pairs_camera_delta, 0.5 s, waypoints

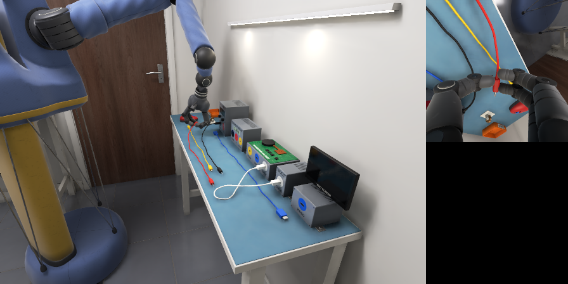R -96 -88 1229, -21 76 62, -89 -41 20, 4, tips 0 -15 158, 15 10 159, -15 13 160. Base. Camera 491, 0 -91 -42

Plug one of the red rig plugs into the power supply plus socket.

position x=+63 y=+11 z=-1 rotation rx=+6.4 ry=+21.6 rz=+22.3 grip=-4 thumb thumb_x=+0 thumb_y=+21 thumb_z=-15 index index_x=+0 index_y=-16 index_z=-10 middle middle_x=+0 middle_y=-19 middle_z=-11 | base forward=+0 left=+0 turn_left=+0.0
